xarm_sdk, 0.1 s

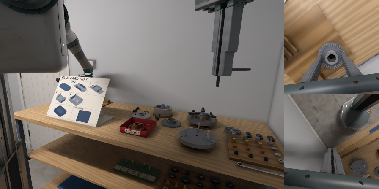R 425 -357 371, 0 0 -100, -6 100 0, 4. L 244 900 38, 0 0 -100, -28 96 0, 62. Base. Camera 167 -599 390, 35 91 -21, 93 -36 1
right.set_servo_cartesian([425.2, -356.8, 371.2, -179.8, -0.2, -176.3])
right.set_gripper_position(29)
left.set_servo_cartesian([244.0, 899.8, 38.5, -179.9, 0.1, -163.9])
left.set_gripper_position(410)
base.move(0.0, 0.0, 0.0)

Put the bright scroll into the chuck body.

right.set_servo_cartesian([425.5, -356.8, 371.1, -179.8, -0.2, -176.3])
right.set_gripper_position(0)
left.set_servo_cartesian([244.9, 899.7, 37.9, -179.9, 0.1, -163.9])
left.set_gripper_position(145)
base.move(-0.1, 0.0, 0.0)
